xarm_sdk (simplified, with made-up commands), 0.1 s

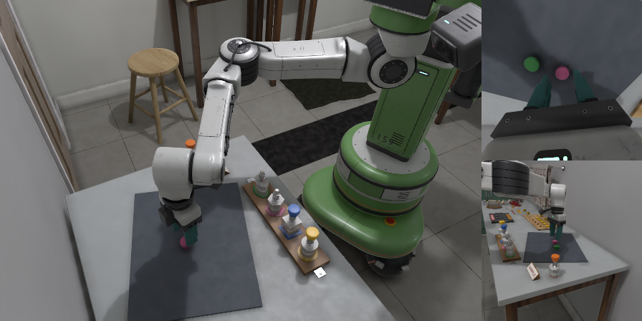R 902 -173 56, 0 0 -100, 16 99 0, 45. Base. Camera 1213 256 802, -55 -46 -70, -64 77 1
arm.set_servo_cartesian([901.7, -172.9, 55.9, 179.9, -0.1, 170.5])
arm.set_gripper_position(406)
base.move(0.0, 0.0, 0.0)

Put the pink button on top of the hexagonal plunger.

arm.set_servo_cartesian([902.4, -172.3, 51.7, 180.0, 0.2, 170.5])
